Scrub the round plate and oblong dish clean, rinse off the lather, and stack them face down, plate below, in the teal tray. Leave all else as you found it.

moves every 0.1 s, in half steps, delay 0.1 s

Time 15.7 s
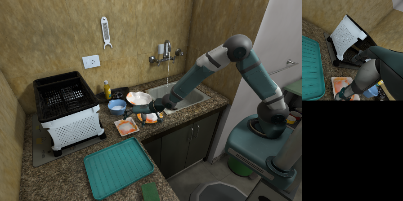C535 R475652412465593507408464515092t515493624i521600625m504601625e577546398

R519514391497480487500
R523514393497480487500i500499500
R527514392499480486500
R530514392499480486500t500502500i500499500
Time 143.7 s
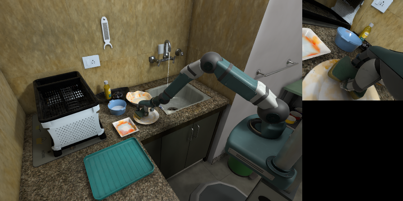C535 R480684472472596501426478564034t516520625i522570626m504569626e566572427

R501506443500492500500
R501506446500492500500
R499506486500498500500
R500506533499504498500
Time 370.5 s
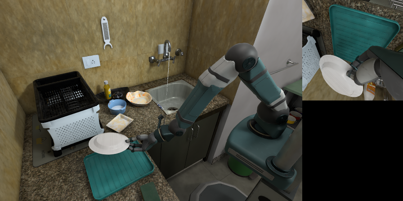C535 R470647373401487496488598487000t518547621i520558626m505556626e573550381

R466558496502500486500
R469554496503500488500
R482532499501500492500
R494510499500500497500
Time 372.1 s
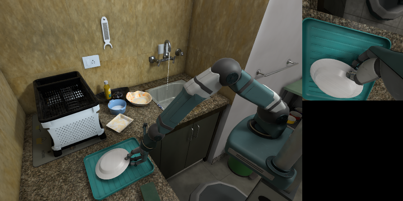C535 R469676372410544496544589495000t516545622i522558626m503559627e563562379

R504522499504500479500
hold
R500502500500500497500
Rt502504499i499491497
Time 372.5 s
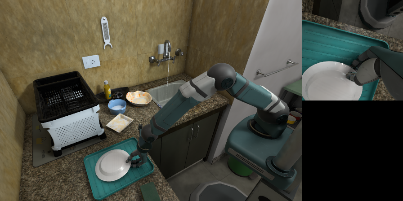C535 R470681372418557497557582497003t516542623i522562627m504560628e560566379

Rt502503499i500493498m500496498
R498500497t501501499i500498499m500499499
R496496498t500499500i500501500m500501500
R496496498t500497500i500503500m500503500
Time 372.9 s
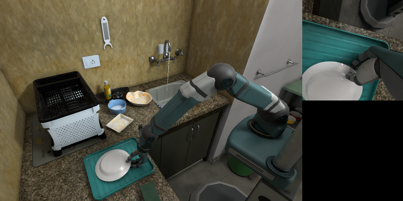C535 R470681372418557497557582497004t516542623i522562627m504560628e560566379

R496496498500500497500t500498501i500501500m500501500
R497494500500500497500t500496501i500503500m500503500
R499494498500500497500t500493501i499503499m500505499
R508496501t500491501i499502499m501503498
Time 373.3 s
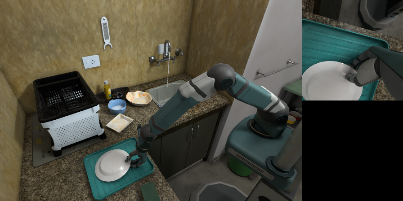C535 R470680372418558497558582497009t516540623i522565627m503563628e560566379

R520498500500500497500i499499499m501500498
R528496501501500494500i500497499m500498499
R534490501501500492500m500498499
R532464502500498497500i500497499m500498499
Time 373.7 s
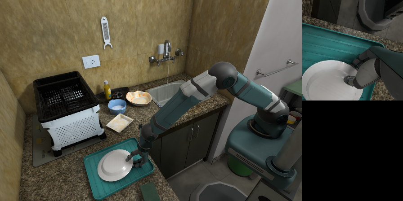C535 R473680372420560497560580497019t515532624i521566626m504565626e561564379

R528436501499498506500
R524418501497500512500i500499500
R520412502497500515500t500499500
R518412504498500517500i500499500m500499500
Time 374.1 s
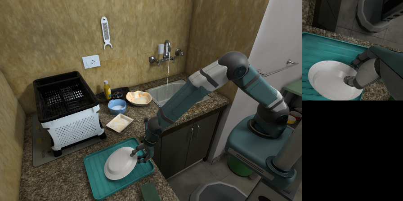C535 R479668372418557497558582497017t515531624i521564625m504564625e569554380

R517418502497500515500i500499500
R511448501
R503480500500500503500
hold
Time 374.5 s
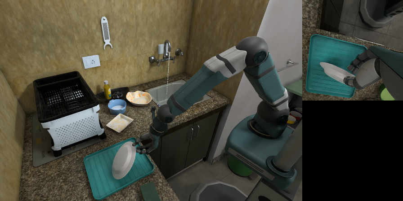C535 R482652372413549496549587496018t515530624i521563625m504563625e580544381

hold
hold
R506494518491524505500t500498500i500502500m500502500
R510490538479546509500t500497500i500503500m500503500
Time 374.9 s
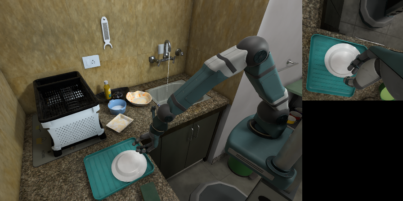C535 R482652372413549496549587496017t515530624i521563625m504563625e580544381

R512486547473556511500
R512486547473556511500t500497500i500503500m500503500
R509486547472556509500
R510486548470556511500t500497500i500503500m500503500
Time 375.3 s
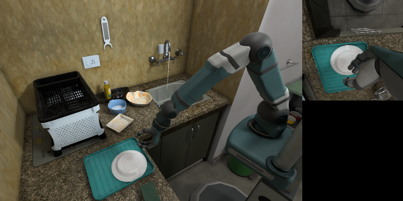C535 R484649382412544520535587465023t515528624i521566625m504566625e584541384

R507484548469554512500
R507484548469554512500t500497500i500503500m500502500
R506486546469554512500
R504488548469552512500t500498500m500502500
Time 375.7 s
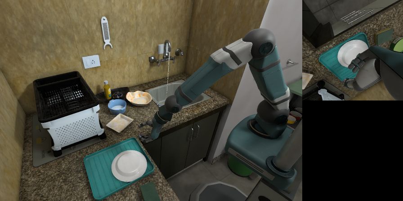C535 R486646392422544545508577437029t515525624i521569625m504569625e587539387

R500490548467552510500
R496494547466552512500t500498500i500501500m500502500
R490498546466552512500t500499500
R487502546465552510500t500499500i500501500
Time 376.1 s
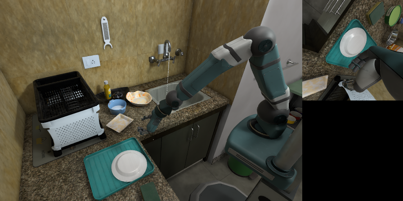C535 R487644403439551560475559424033t515523624i521570625m504571625e588538390

R485506545463550511500
R482510545463550511500
R476514544463550511500
R472518542462550510500
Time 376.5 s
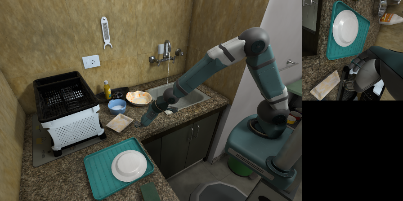C535 R484646412458564564442536427034t515522624i521571625m504572625e585540394

R472518542463548511500
R472518542461548513500
R473518544461548513500
R473520544461548513500
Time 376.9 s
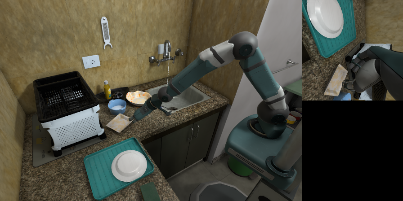C535 R479650421474578556417512446034t515522624i521571625m504572625e579544398

R475520545461548515500
R475518545461548515500
R475518545461546515500
R475522545461546515500
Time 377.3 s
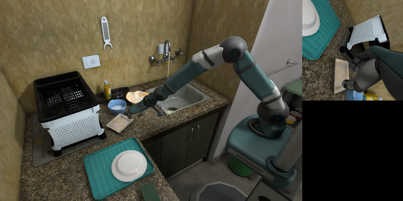C535 R474655430483590539403492478034t515522624i521571625m504572625e574550403

R476522547461546518500
R478524546462544523500
R483538539470538534500
R489556531482528545500
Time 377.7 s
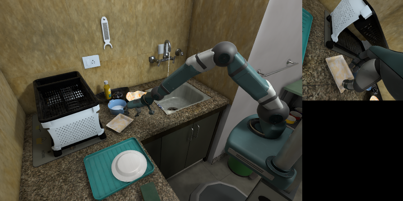C535 R469660438481596518404478515034t515522624i521571625m504572625e570556408

R498568517499514554500
R504568505511504555500
R507546499511500537500
hold
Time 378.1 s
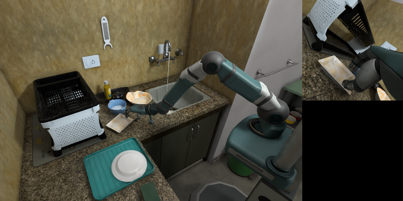C535 R466672442450585517420447528034t515522624i521571625m504572625e562569413

hold
hold
R490522500504500512500
R480540500507498522500
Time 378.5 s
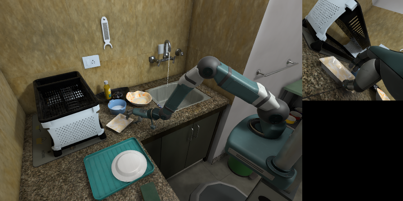C535 R466674442444581519424441527034t515522624i521571625m504572625e560572414

R474544500508498519500
R471530502507498515500
R471514505
R472504509501500504500
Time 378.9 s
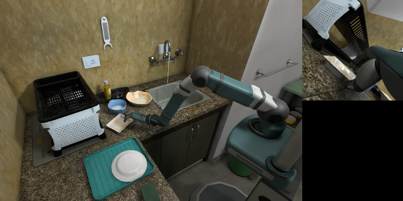C535 R461681443434572523432430523034t515522624i521571625m504572625e555585415

R478500507t501505500i500497500m500498500
R488502504t500504500i500496500m500495500
R497504500t500499500m500496500
R502504499t501508498i500496499m500498499
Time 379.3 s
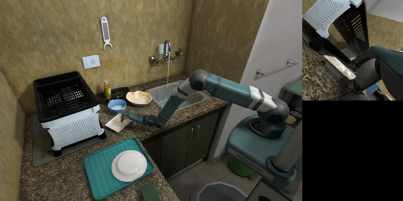C535 R456682444433571523433429523030t515525624i521569625m504570625e553589415

R504504499t502523493i499487496m500493497
R504504499t503528491i499484495m500492497
R504504499t499492502i500500502m500497501
R506504498i501509503m500499502
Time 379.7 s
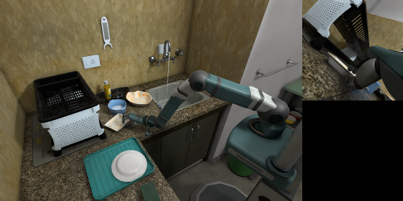C535 R457683444433571523433429523003t517542620i520558622m504563623e553589415

R506504498m500499502
R504504499m500496500
Rt501510498i500493499m500498499
Rt503526492i499482495m500494497
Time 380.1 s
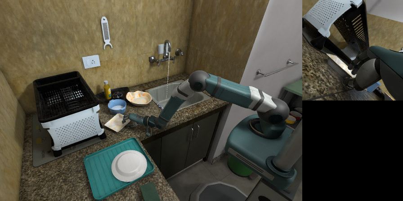C535 R458684444433570523433429523021t515528624i521566625m504561625e553590415

Rt504538483i499474490m500490495
Rt504533483i499478490m501489495
R502500499t503526486i498480490
Ri497479490m501492497
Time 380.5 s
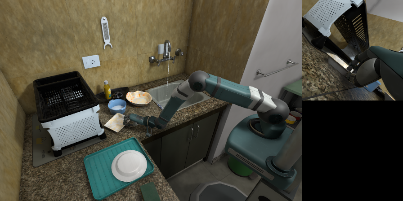C535 R458684444433570523433429523000t517543620i523556623m504555622e553590415

Rt503526486i500478490
Rt503528484i499477489m500491496
Rt504529484i499477489m500490496
hold
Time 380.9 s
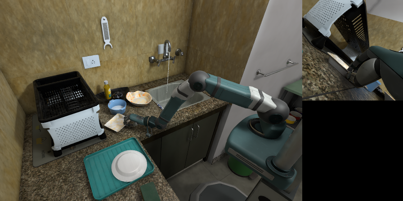C535 R458684444433570523433429523000t517543621i520555624m505554623e553590415

hold
Rt503530482i498477488
hold
R500498500
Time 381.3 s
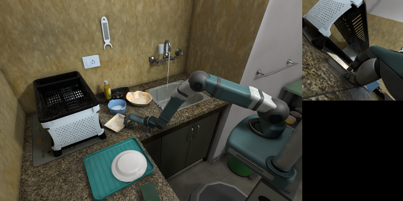C535 R458684444433570523433429523000t517542621i521555624m505553623e553590415

R504476499499500498500
R510446497499500496500
R513426497498500494500
R515424496498500494500
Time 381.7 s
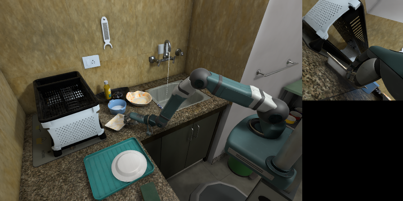C535 R459679443434571523433430523000t517543621i521555624m505553624e555584415

R512424496499500496500t502528484i498476487
R512424496499500496500t503527485m500489494
R515424496499500496500
R515428496499500496500
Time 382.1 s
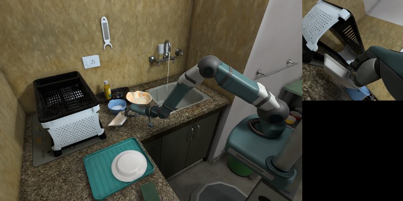C535 R462663442436574522430433524000t517544620i522555624m505555625e561569413

R509450498
R503478498499500498500m500487493
R500498500
hold
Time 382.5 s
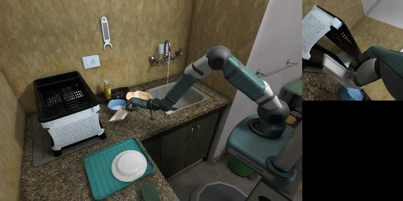C535 R464653442438576521428434524000t517544621i522555624m506555625e567560411

hold
hold
R515464496504500515500
R529430498509502528500i497476487m497487492
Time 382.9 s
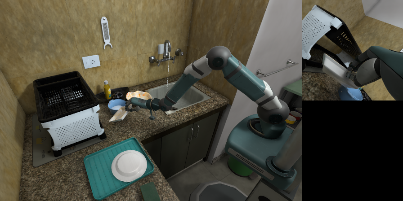C535 R464653442438576521428435524000t517544621i522555624m507555625e567560411

R544420517510506533500
R552434543508510527500
R552456569504514518500
R554472585500518513500
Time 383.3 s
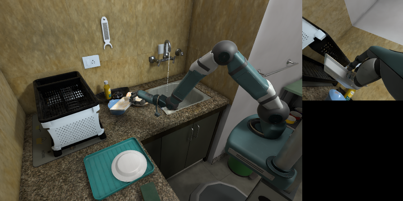C535 R472638446425561528444420522000t516544621i521555624m501554624e572554411

R556480591500518510500
R557482592500518510500
R561480590502518509500
R565480589502520509500
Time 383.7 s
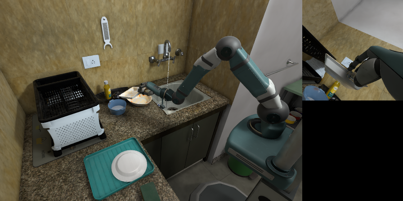C535 R483633464425554538454416529000t516544621i521555624m501554624e577552418

R568478586502520509500t504526486m504488493
R570478585502520509500
R573480583502520509500
R573480583503520510500
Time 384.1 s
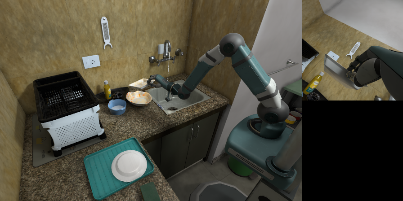C535 R497628482428549548463413533000t516544621i521555624m504554624e583550424

R568482586506520511500
R562484589507520509500
R554486595509518511500
R550488598511518511500
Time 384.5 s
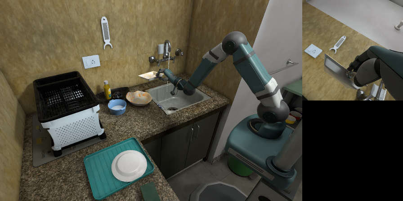C535 R511624500432543559474410535000t517544621i521555624m505555624e588551431

R545492602516518510500
R541492603516518510500
R536492601516516510500
R540494599515516509500
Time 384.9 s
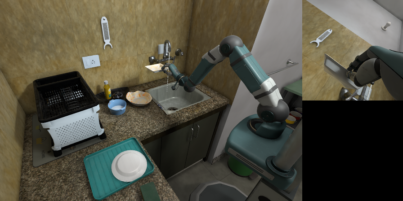C535 R520622521437531571485405528000t517544621i521555624m505555624e590558441

R548498590512516509500i498475486m500487491
R556500581509514508500
R564500572506514508500
R568502566503512508500
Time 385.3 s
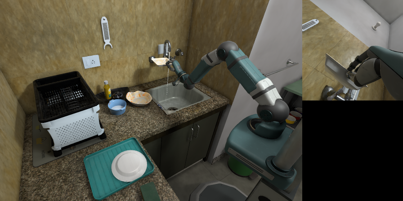C535 R530620540444521580494402521000t516544621i521555624m501553623e592566450

R568502564501512507500
R563502557501510507500
R543500535501508504500t504531483i499475488m504489496
R518500514
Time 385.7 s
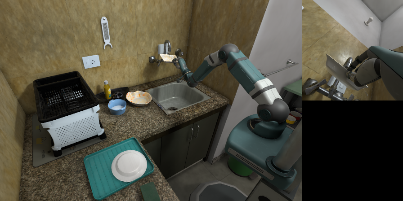C535 R543621554449517585501402520000t516544621i521555624m501553623e598571456

R504498502
Rt504530482i499474486m501486493
hold
hold
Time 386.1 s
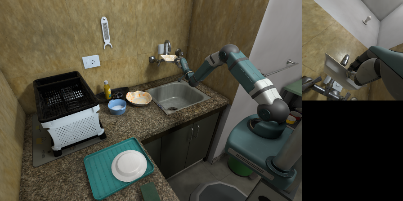C535 R546621556451517585501402520000t517545621i520556625m505555626e599572457

hold
hold
hold
R503500500
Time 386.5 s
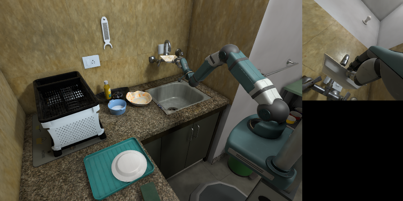C535 R546621556451517585501402520000t517545621i521556625m506555626e599572457

R504500502
hold
R504498502
hold
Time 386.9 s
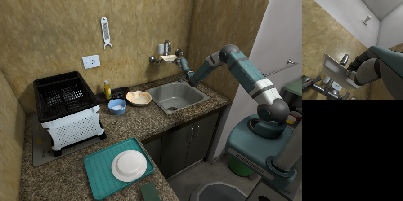C535 R546621556451517585501402520000t517545621i521556625m506555626e599572457

R504498502
R504500502
R504500502
hold
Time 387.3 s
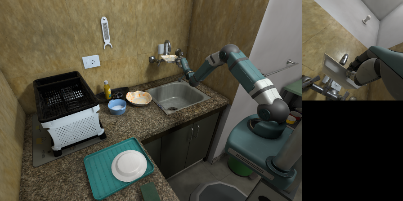C535 R547621556451517586502402520000t517545621i521556625m506555626e599572457

R504498502
R504498502502502499500
R504498502
R503500500501500502500
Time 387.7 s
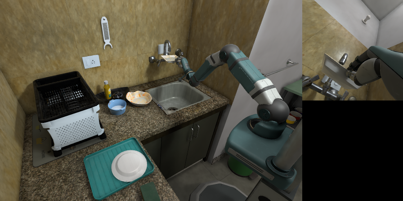C535 R548621557452517586501402520000t517545621i521556625m506555626e599572457

R500500500
R496500498
R493498495
R493500495500498500500
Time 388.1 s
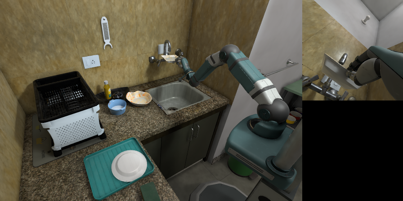C535 R548621557452516586502402520000t517545621i521556625m506555626e599572457

R493500495
R495500497
R495498497
R492498496
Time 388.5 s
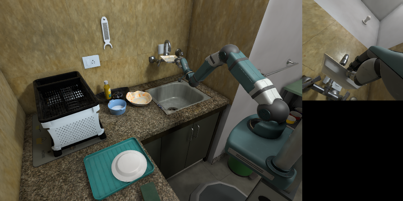C535 R546621556451517585502402520000t517545621i521556625m506555626e599572457

R492498496
R493498495500498500500
R495498497
R495500497
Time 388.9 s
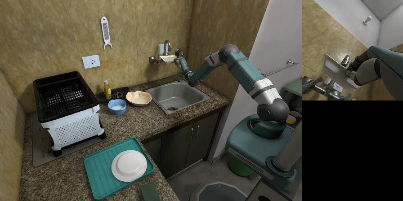C535 R545621555450517585501402520000t517545621i521556625m506555626e598572456

R493500495
R493500495
hold
R501498502
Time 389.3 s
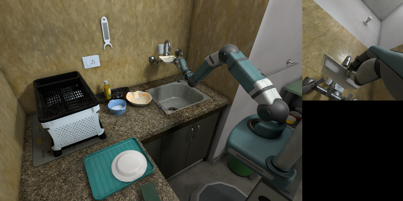C535 R543621554450517585501402520000t517545621i521556625m506555626e598571456

R504498502
R504498502
R504498502
R504500502
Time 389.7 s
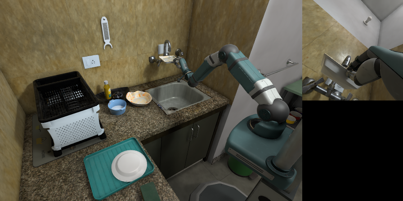C535 R544621555450517585501402520000t517545621i521556625m506555626e598571456

R504500502
R504498502
R504498502
R506500501503502500500
